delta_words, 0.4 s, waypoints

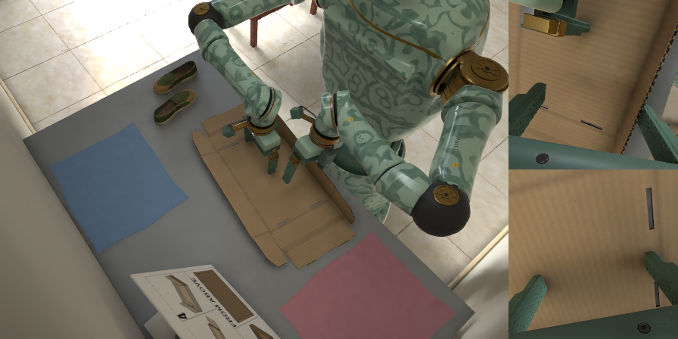R 33 911 612, 0 100 0, -51 0 86, 110. L 141 859 525, -22 97 -14, 82 26 51, 101. Base. Camera 926, 2 85 52, 100 -2 0

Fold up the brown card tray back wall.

R right 1 down 12 away 2 tipaway 1 open 1 L left 17 down 3 near 12 tipaway 0 close 1 B500500500
